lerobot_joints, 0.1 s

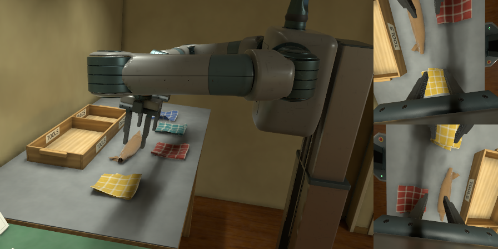R joints 74 41 -83 124 72 -93 -8, 513 -164 128, 11 0 -99, 99 -1 11, 50. L joints 87 19 -99 114 77 -83 6, 514 16 127, 10 0 -99, -99 1 -10, 50. Torso joints 746. Base. Camera 237 1093 604, 9 -94 -34, -99 -13 10
{"right_j1.pos": 73.9, "right_j2.pos": 40.5, "right_j3.pos": -82.7, "right_j4.pos": 124.2, "right_j5.pos": 71.6, "right_j6.pos": -93.1, "right_j7.pos": -7.6, "right_grip.pos": 39, "left_j1.pos": 86.9, "left_j2.pos": 19.2, "left_j3.pos": -98.6, "left_j4.pos": 114.4, "left_j5.pos": 77.2, "left_j6.pos": -83.3, "left_j7.pos": 6.1, "left_grip.pos": 39, "t1.pos": 746.3, "forward.pos": 0.0, "left.pos": 0.0, "turn_left.pos": 0.0}

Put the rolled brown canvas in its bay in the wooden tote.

{"right_j1.pos": 73.9, "right_j2.pos": 40.4, "right_j3.pos": -82.7, "right_j4.pos": 124.2, "right_j5.pos": 71.7, "right_j6.pos": -93.2, "right_j7.pos": -7.6, "right_grip.pos": 39, "left_j1.pos": 86.9, "left_j2.pos": 19.3, "left_j3.pos": -98.6, "left_j4.pos": 114.5, "left_j5.pos": 77.2, "left_j6.pos": -83.2, "left_j7.pos": 6.1, "left_grip.pos": 39, "t1.pos": 746.3, "forward.pos": 4.1, "left.pos": -54.4, "turn_left.pos": -0.1}
